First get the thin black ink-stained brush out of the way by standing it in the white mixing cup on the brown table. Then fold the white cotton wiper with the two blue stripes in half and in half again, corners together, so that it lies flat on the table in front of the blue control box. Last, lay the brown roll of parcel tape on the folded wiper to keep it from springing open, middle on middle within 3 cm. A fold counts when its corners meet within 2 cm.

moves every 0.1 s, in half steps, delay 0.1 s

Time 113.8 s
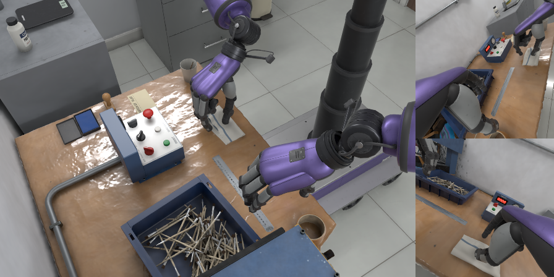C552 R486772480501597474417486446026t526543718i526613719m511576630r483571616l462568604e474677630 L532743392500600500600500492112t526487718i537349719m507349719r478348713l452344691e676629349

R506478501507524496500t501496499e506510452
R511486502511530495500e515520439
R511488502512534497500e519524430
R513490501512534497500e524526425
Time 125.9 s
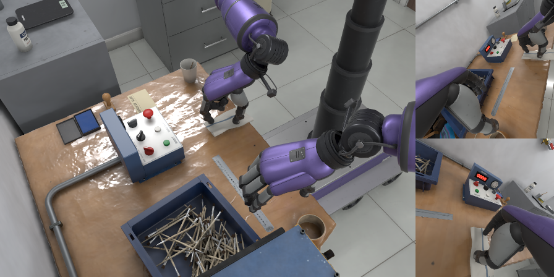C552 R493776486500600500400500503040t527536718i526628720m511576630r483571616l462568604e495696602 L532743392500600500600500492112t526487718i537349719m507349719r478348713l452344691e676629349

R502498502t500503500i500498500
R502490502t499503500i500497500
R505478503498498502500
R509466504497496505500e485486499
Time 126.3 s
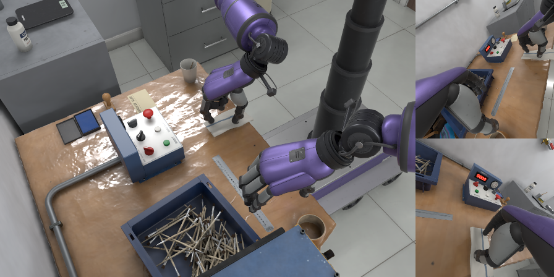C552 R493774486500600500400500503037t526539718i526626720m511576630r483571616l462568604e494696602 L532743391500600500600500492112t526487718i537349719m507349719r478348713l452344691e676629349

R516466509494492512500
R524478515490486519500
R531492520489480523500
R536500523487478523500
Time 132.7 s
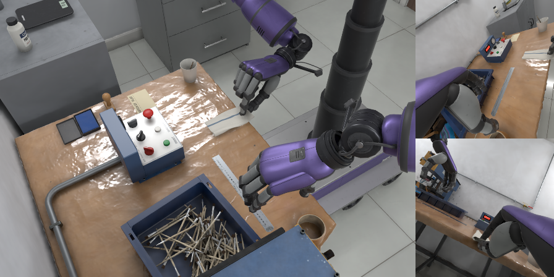C552 R514778499452569446439430464000t527570717i529594718m511576619r483571605l463570595e497699628 L532743392500600500600500492112t526487718i537349719m507349719r478348713l452344691e676629349

R495490497509500486500m500500495r499501495l500501496
R495486497514500478500m500501495r499501496l500501496e462468506
R493482495516500472500m500501496r500502497l500501497e453458509
R490480494517500467500m500502497r500502498l500501498e451454511
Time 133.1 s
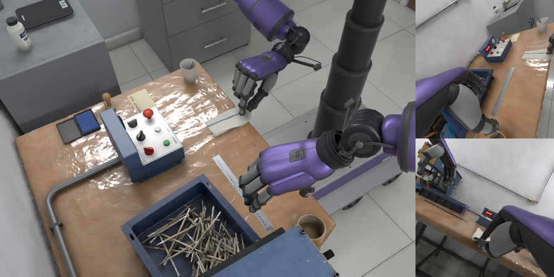C552 R513777498462579452430441459000t527570717i529594719m511577612r483572600l462572590e493696630 L532743392500600500600500492112t526487718i537349719m507349719r478348713l452344691e676629349

R488480494519500467500m500502498r499503499l500501499e451452509
R488480494520498469500r499503499e450450505
R488482494518498469500e451448501
R488484492518500469500e454448496
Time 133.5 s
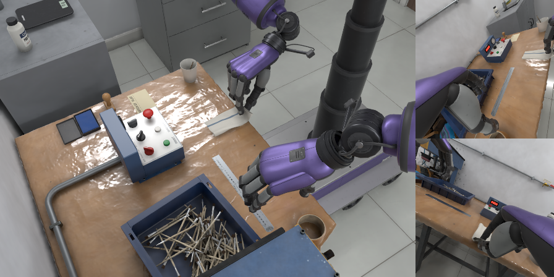C552 R512775498483592465419467452000t527570716i529594719m511579610r482575598l461573589e483687633 L532743392500600500600500492112t526487718i537349719m507349719r478348713l452344691e676629349

R486486493518500469500e455446492
R486488491519498467500
R484490491519498467500
R482492492520500469500
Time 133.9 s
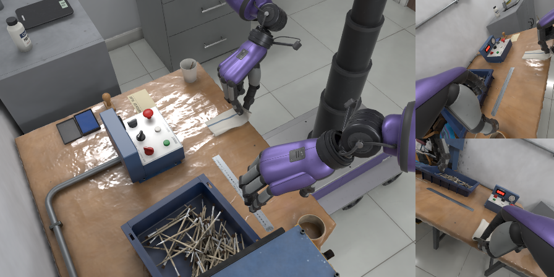C552 R511773497507597478414495449000t527570716i529594719m511579610r482575598l461573589e475677632 L532743392500600500600500492112t526487718i537349719m507349719r478348713l452344691e676629349

R482492494518500469500e462448478
R484494491518500469500e463448473
R479496490520500469500e469452470
R481496490520500469500e474458467
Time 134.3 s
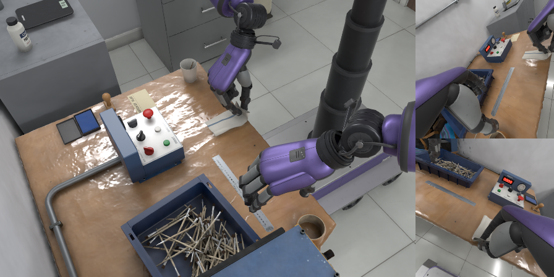C552 R509772495531595492416523451000t527570716i529594719m511579610r482575598l461573589e467667628 L532743392500600500600500492112t526487718i537349719m507349719r478348713l452344691e676629349

R479496490518500469500e478462464
R480500492518500469500
R477502491518500469500
R477504489518500471500
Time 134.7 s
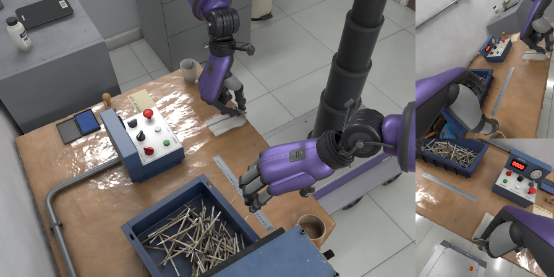C552 R506771494554584505426550456000t527570716i529594719m511579610r482575598l461573589e463659622 L532743392500600500600500492112t526487718i537349719m507349719r478348713l452344691e676629349

R477504489517502474500i506467485
R475502487514502478500
R473502488510500488500
R470498486503500495500
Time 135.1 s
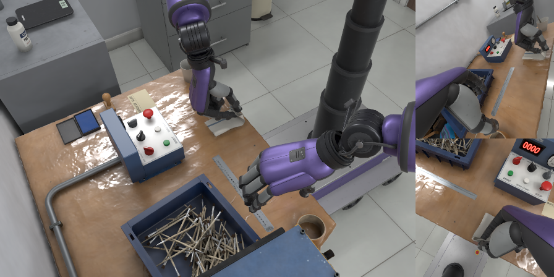C552 R502771492570570515439570464000t527570716i529594719m511579610r482575598l461573589e462658613 L532743391500600500600500492112t526487718i537349719m507349719r478348713l452344691e676629349

R468498485
R467498483497502507500e502496473
R469498482496502509500e501494475
R474496485494502512500
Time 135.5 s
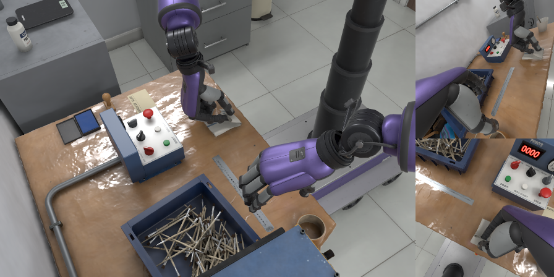C552 R495771488571569515439571464000t527570716i529594719m511579610r482575598l461573589e463657608 L532743392500600500600500492112t526487718i537349719m507349719r478348713l452344691e676629349

R482496492494502512500
R489498496
R496500499
hold
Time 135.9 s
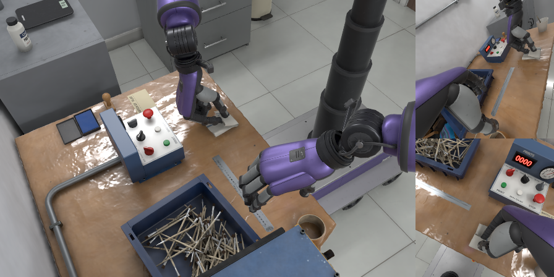C552 R491771486567573513435566462000t527570716i529594719m511579610r482575598l461573589e462655608 L532743392500600500600500492112t526487718i537349719m507349719r478348713l452344691e676629349

hold
hold
hold
hold
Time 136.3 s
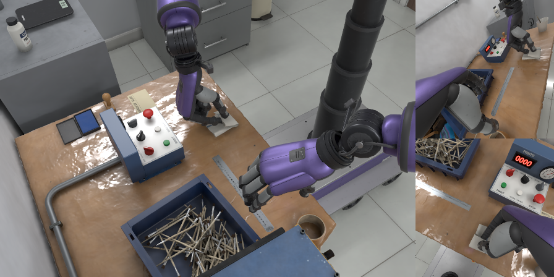C552 R491771485567573513435566462000t527570716i529594719m511579610r482575598l461573589e462656608 L532743392500600500600500492112t526487718i537349719m507349719r478348713l452344691e676629349

R500498500498498502500
R497496497497498505500
R490496494494498510500
R486496493493496514500
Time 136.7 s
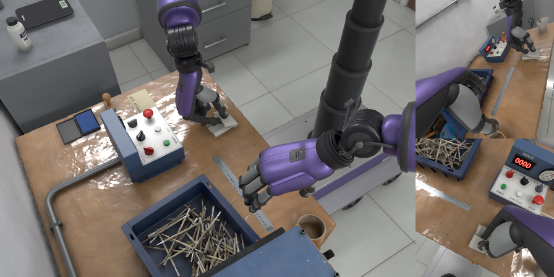C552 R490771485565575512434564461000t527570716i529594719m511579610r482575598l461573589e462655609 L532743392500600500600500492112t526487718i537349719m507349719r478348713l452344691e676629349

R488496492490496519500
R492494494486498522500
R498496498483498526500
R503496503481498527500e501506522
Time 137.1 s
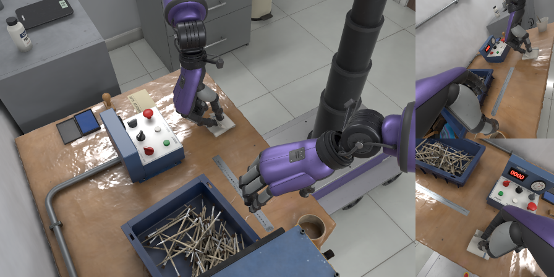C552 R486771482553585507426549454000t527570716i529594719m511579610r482575598l461573589e461654611 L532743391500600500600500492112t526487718i537349719m507349719r478348713l452344691e676629349

R512498506482498529500
R512500508480500529500
R514502509480500529500
R514502509481498527500
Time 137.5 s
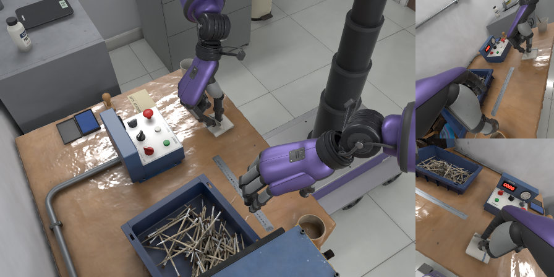C552 R485771482532595494418524448000t527570716i529594719m511579610r482575598l461573589e462657619 L532743391500600500600500492112t526487718i537349719m507349719r478348713l452344691e676629349

R514504507481498527500e518534518
R513504505481498527500e520534516
R513504505483500524500
R510504508486500522500
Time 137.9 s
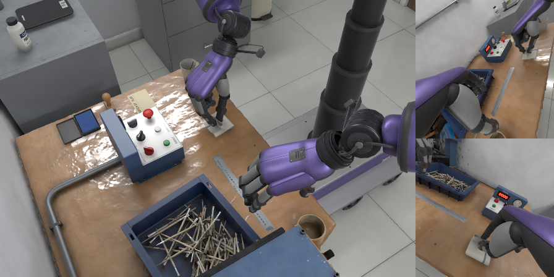C552 R486771482511597480416498445000t527570716i529594719m511579610r482575598l461573589e466664627 L532743391500600500600500492112t526487718i537349719m507349719r478348713l452344691e676629349

R508504506491500514500
R505504503494500510500
hold
hold
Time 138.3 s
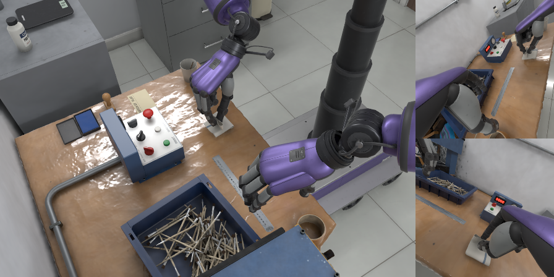C552 R486771483501597474417486446000t527570716i529594719m511579610r482575598l461573589e470671630 L532743391500600500600500492112t526487718i537349719m507349719r478348713l452344691e676629349

hold
hold
R498498500
R495500497
R493504495
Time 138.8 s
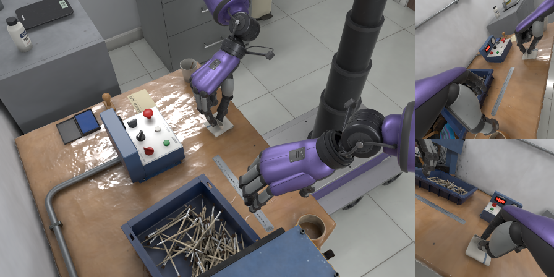C552 R486771482501597474417486446000t527570716i529594719m511579610r482575598l461573589e470671630 L532743391500600500600500492112t526487718i537349719m507349719r478348713l452344691e676629349

R495506497
R498510498e499500488
R502512502e499500488
R502512502
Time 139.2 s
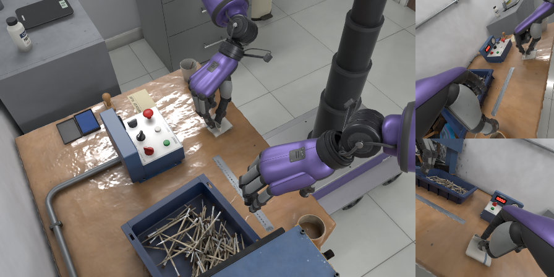C552 R485774481502597474417487445000t527570716i529594719m511579610r482575598l461573589e470671629 L532743392500600500600500492112t526487718i537349719m507349719r478348713l452344691e676629349

R502508502i506468486
Rt502523491i504477490m500499503r500499503l501499503
R500498500t501506497i501494497m500495508r500499507l502496508
R498498498t500493501i499506501m500499512r500496513l501496510
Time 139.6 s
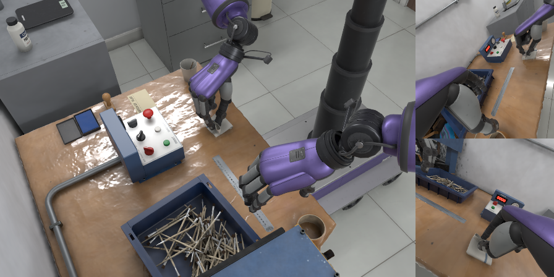C552 R485775482501597474417487446000t527570716i529594719m511578612r482574600l461572591e471672629 L532743392500600500600500492112t526487718i537349719m507349719r478348713l452344691e676629349

R496498499t500492501i499508501m500499509r500498508
R496498499t500490502i499510502m500500505r500499504
R498498498t499490502m500500504r500500504l501500503
R498500498t499490501i499505500m500500504l501500503
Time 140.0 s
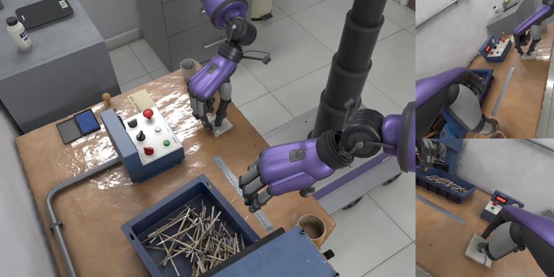C552 R483775481501597474417487446001t527562717i528603720m511576623r483572610l462569599e470671629 L532743392500600500600500492112t526487718i537349719m507349719r478348713l452344691e676629349

R498500498t499491501m499500504l501500503
R498500498t499490501i499504500m499500504r500499502l501500503
R498500498t499491500i499504500m500500503r500499502
R498502498t499490500i499505500
